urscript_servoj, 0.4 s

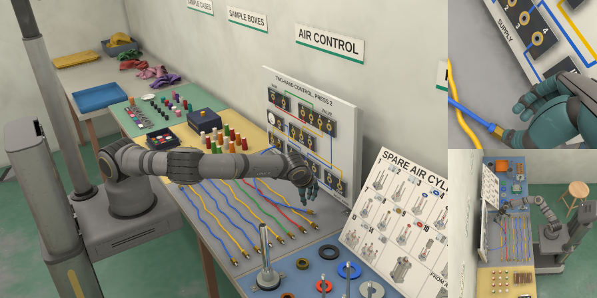R joints 69 77 65 78 -45 38 -38, 561 -185 56, -3 4 -100, 91 42 -1, 22, tips 12 23 104, 17 57 105, 3 57 105. Torso joints 581. Base. Camera -78 -1128 881, 33 82 -48, 89 -43 -12
servoj([1.2025, 1.3413, 1.1286, 1.3608, -0.7931, 0.6642, -0.6546])
rq_move(187)
set_thumb([0.012, 0.023, 0.104])
set_index([0.017, 0.057, 0.105])
set_middle([0.003, 0.057, 0.105])
set_torso([0.581])
set_base([0.000, 0.000, 0.0000])

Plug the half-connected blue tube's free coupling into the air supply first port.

servoj([1.1435, 1.4371, 1.1460, 1.2287, -0.7881, 0.7547, -0.8029])
rq_move(186)
set_thumb([0.013, 0.022, 0.104])
set_middle([0.003, 0.056, 0.105])
